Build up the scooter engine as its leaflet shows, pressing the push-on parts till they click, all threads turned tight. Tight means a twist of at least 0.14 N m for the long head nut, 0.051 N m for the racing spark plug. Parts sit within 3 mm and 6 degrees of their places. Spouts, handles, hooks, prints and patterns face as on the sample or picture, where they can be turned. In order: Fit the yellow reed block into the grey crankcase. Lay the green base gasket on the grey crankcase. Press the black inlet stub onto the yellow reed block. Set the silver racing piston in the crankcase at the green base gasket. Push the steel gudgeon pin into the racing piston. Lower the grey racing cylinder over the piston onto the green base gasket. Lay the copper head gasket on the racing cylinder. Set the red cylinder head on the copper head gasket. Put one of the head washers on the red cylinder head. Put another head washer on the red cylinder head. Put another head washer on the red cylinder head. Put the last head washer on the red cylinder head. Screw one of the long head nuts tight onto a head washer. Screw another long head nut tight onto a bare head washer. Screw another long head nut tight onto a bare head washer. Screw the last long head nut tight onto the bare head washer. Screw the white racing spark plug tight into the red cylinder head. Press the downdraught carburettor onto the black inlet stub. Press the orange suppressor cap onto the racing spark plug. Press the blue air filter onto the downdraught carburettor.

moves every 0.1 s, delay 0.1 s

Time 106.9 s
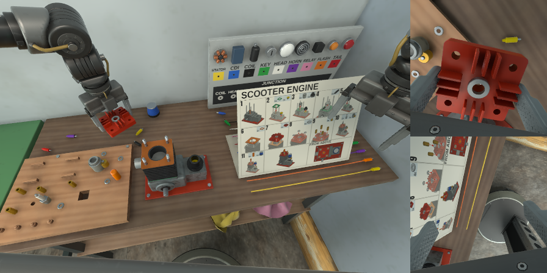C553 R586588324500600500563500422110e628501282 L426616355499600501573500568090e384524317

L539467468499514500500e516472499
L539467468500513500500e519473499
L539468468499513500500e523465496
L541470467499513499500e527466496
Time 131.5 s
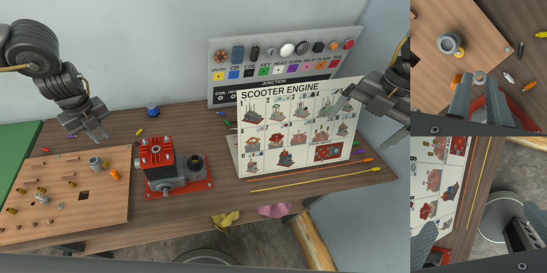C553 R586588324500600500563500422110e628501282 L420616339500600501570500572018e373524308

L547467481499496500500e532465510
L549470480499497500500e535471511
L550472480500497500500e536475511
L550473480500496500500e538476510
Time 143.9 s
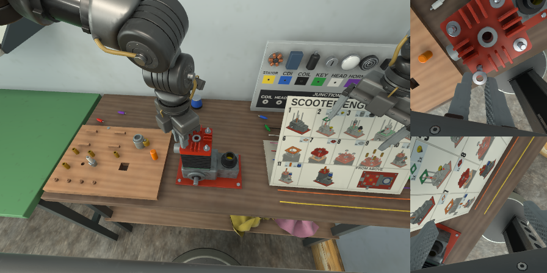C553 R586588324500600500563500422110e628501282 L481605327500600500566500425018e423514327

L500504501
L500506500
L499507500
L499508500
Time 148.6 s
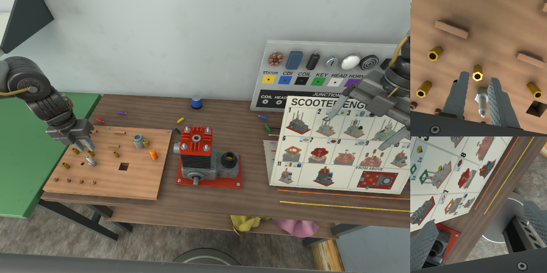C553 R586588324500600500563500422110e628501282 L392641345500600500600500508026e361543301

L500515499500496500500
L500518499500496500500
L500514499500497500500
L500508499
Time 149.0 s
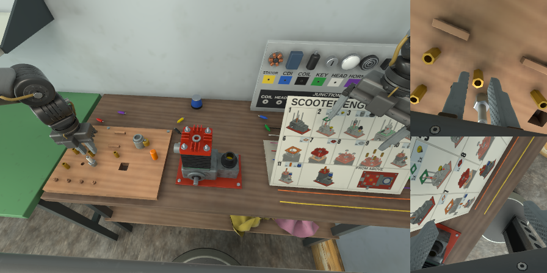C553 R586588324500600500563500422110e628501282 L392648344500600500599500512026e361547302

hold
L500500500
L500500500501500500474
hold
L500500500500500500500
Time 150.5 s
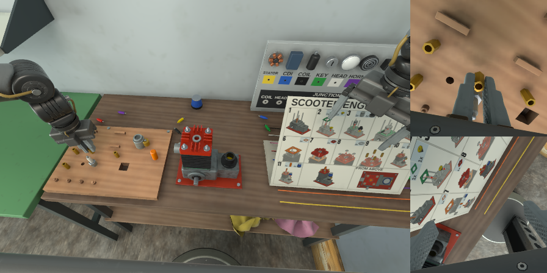C553 R586588324500600500563500422110e628501282 L397640345500600500596500528012e363542303

L544476499500479500500
L544479499499479500500
L544479499499479500500
L544479499500479500500e528484520
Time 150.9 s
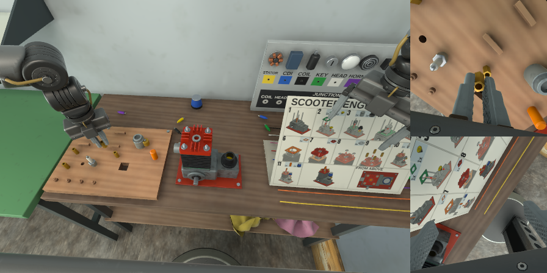C553 R586588324500600500563500422110e628501282 L414631344500600500584500554012e371537311

L545479498500479500500e531476519
L545479498500480499500e532476517
L545478498500479499500
L545478499500479500500
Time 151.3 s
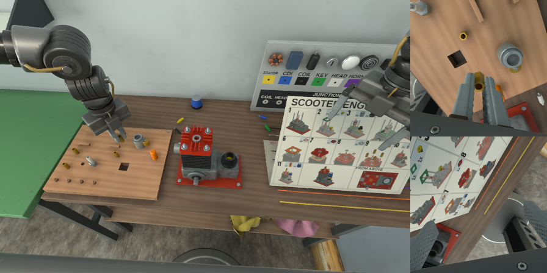C553 R586588324500600500563500422110e628501282 L432622344500600501565500576012e384529318

L544479499499479500500e539478514
L545479499499479500500e539474511
L545478499500479500500
L545479498500479499500
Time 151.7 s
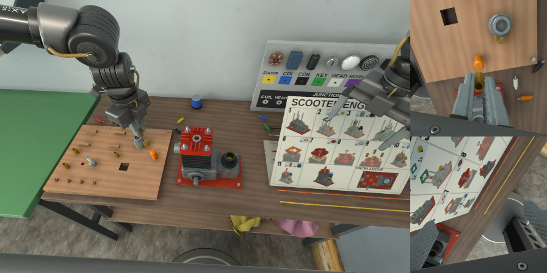C553 R586589324500600500563500422110e628501282 L451613343500600500540500592012e400521323

L544479498500479499500e536487507
L544479499500479500500e541478503
L544479499500480500500e543477500
L545479498500480500500
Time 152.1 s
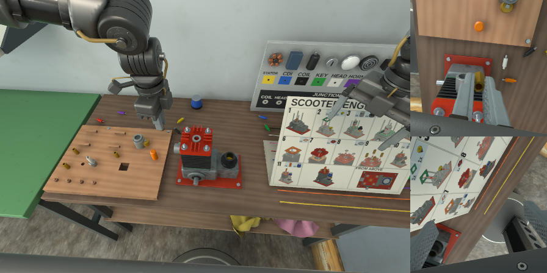C553 R586589324500600500563500422110e629501282 L469605343500600500511500599012e416513325

L545479498500479500500
L545482499500479500500e541488498
L544488499500479499500e542487495
L540497499500479499500e538495497
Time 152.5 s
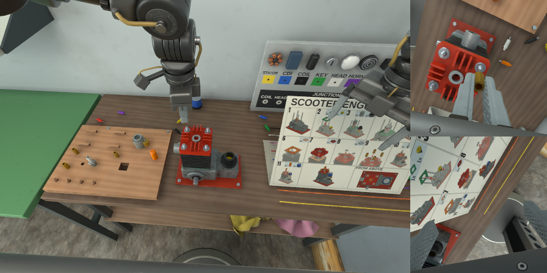C553 R586589324500600500563500422110e628501282 L487597343499600500482500598012e433508325

L532506499500480500500
L519513500500480500500
L508515500501480500500
L501510500500487499500
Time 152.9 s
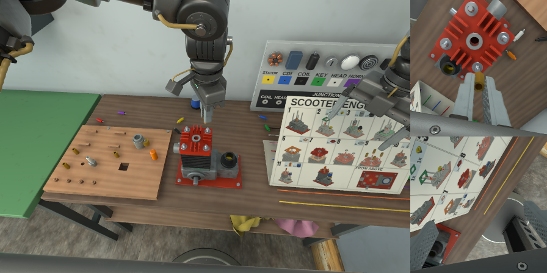C553 R586589324500600500563500422110e628501282 L498600343499600500455500589012e442512326

hold
hold
hold
hold
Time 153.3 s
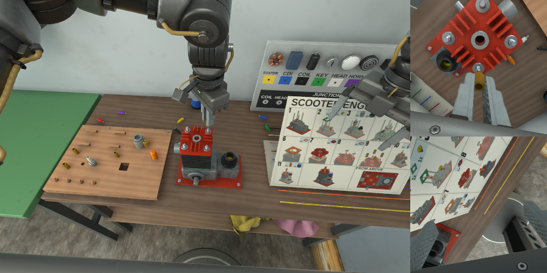C553 R586588324500600500563500422110e628501282 L499602343500600500448500585012e442513327

L500502500
L500504500
L500506500
L500507500
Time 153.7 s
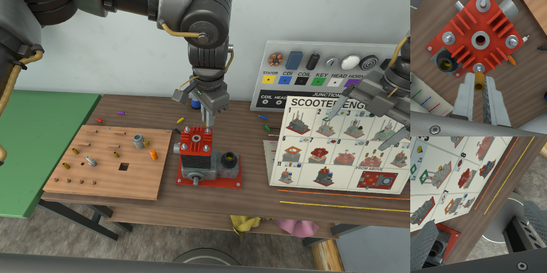C553 R586589324500600500563500422110e628501282 L499603343500600500448500585012e442514327

L500508500
L500508500
L500508500
L500508500
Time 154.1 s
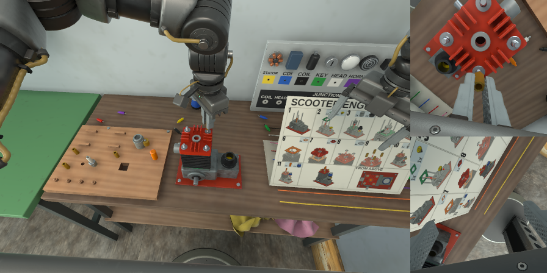C553 R586589324500600500563500422110e628501282 L499606343500600500448500585012e442516328

L500505500
hold
hold
hold
L500502500501523500500
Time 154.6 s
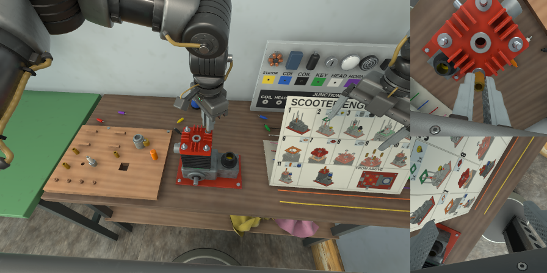C553 R586589324500600500563500422110e628501282 L499607343500600500448500585012e442517328

L500502500501546500500e504489495
L500502500500559500500
L500502500500560500500
L500502500500561500500
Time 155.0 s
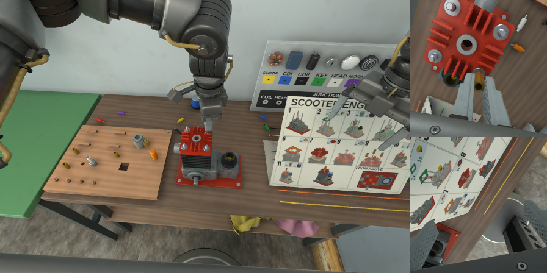C553 R586589324500600500563500422110e628501282 L499607343500600500506500600012e444513326

L500502500500560500500e507487493
L500502500501560500500
L500502500501560500500
L500502500500559500500
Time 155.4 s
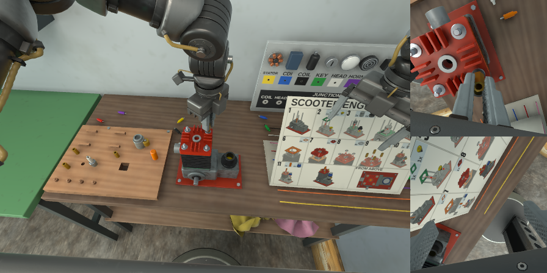C553 R586589324500600500563500422110e628501282 L499607343500600500578500562012e446508324

L500502500500560500500e509488492
L500502500500560500500
L500502500500561500500
L500502500500561500500e505496496
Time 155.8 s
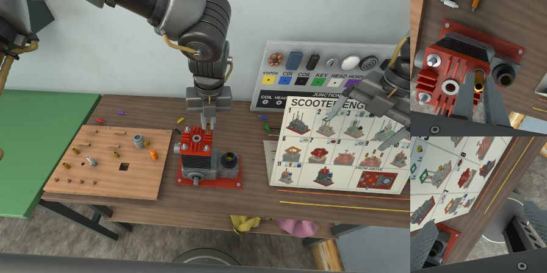C553 R586589324500600500563500422110e628501282 L499608343500600500599500485012e449503321

L500502500500560500500
L501502500500559500500e501501500
L501502500500560500500e500502501
L501502500500560500500e499503502
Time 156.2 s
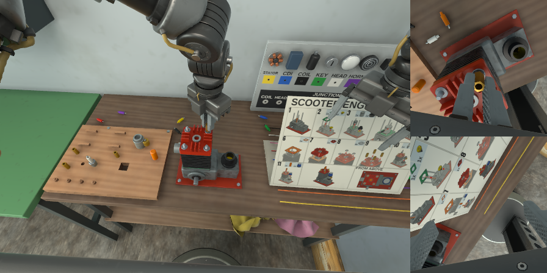C553 R586588324500600500563500422110e628501282 L499607343500600500555500416012e450503320

L501502500500560500500
L501502500500560500500e500501501
L501502500500560500500e498503503
L501502500500560500500
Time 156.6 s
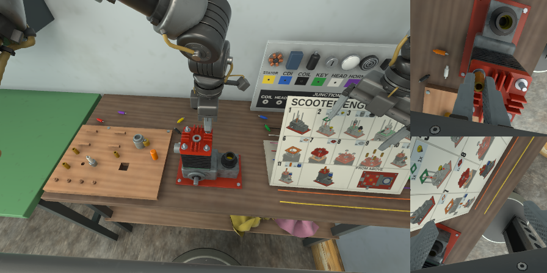C553 R586588324500600500563500422110e628501282 L499607343500600500475500403012e450503320

L501502500500560500500e501501500
L501502500500560500500e500501500
L501502500500557500500
L501502500500539500500
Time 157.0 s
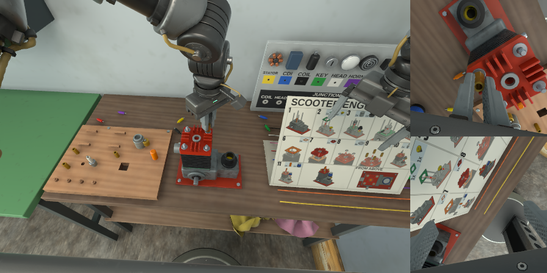C553 R586588324500600500563500422110e628501282 L499607343500600500412500453012e451502319

L501502500500518500510
L501502500500505500509
L500502500
hold
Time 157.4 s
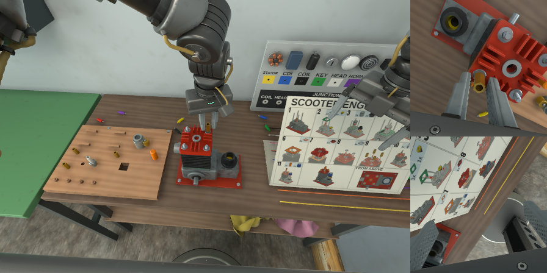C553 R586589324500600500563500422110e628501282 L499608343500600500403500477021e451501319

hold
hold
hold
hold
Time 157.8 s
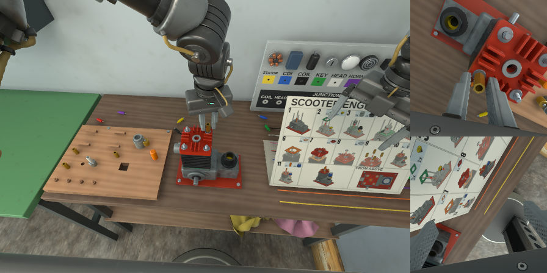C553 R586588324500600500563500422110e628501282 L499608343500600500403500477021e451501319

L500500500500477500500
L500500500500454500500
L500500500500442500500
L500500500500441500500
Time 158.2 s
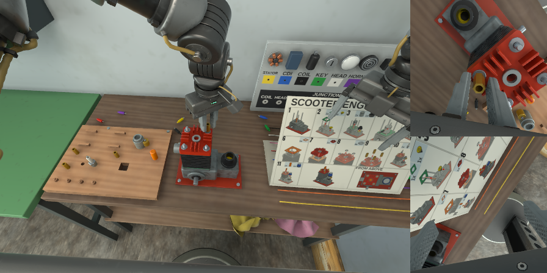C553 R586588324500600500563500422110e628501282 L499608343500600500426500433021e449504321

L499500500500440500500
L500500500500441500500
L500500500500440500500
L500500500500440500500e495510506
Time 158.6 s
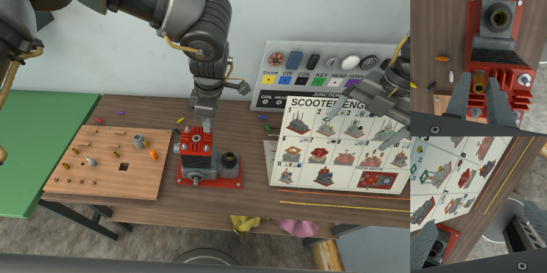C553 R586588324500600500563500422110e628501282 L499608343500600500501500400021e446510324

L500500500500441500500
L500500500500441500500
L500500499500441500500
L499500500500440500500
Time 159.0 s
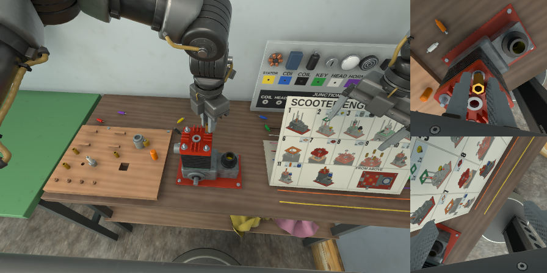C553 R586589324500600500563500422110e628501282 L499608343500600500574500433021e443515327

L499500500500440500500e497510504
L500500500500441500500
L500500500500441501500e501503501
L500500499500441500500e501502501
